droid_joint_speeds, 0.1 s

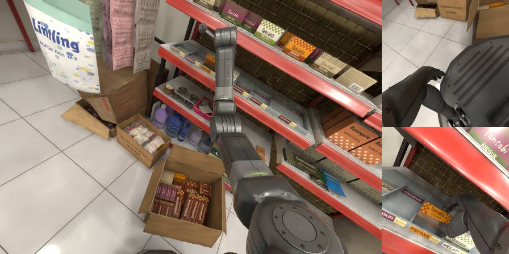R joints 86 45 4 70 -17 -84 36, 623 -722 823, 17 -40 -90, 22 -87 43, 24, tips 14 28 124, 24 67 125, 7 67 125, -10 43 56, -22 41 51. L joints -26 14 -14 121 10 -47 2, 170 131 304, -35 -13 -93, -91 28 31, 96, tips 15 12 123, 21 -106 124, 4 -106 125, -13 -107 122, -28 -104 102. Torso joints 27. Base. Head -48 29. Camera 287 -69 1050, 30 -65 -70, -66 -67 34

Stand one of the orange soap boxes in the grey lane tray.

[0.00, 0.00, 0.00, 0.00, 0.00, 0.00, 0.00, 0.74, 0.000, 0.000, 0.000, 0.000, 0.000, 0.000, 0.000, 0.000, 0.000, 0.000, 0.000, 0.000, 0.000, 0.000, 0.000, 0.00, 0.00, 0.00, 0.00, 0.00, 0.00, 0.00, 0.00, 0.000, 0.000, 0.000, 0.000, 0.000, 0.000, 0.000, 0.000, 0.000, 0.000, 0.000, 0.000, 0.000, 0.000, 0.000, 0.000, 0.000, 0.000, 0.00, 0.00, 0.00]
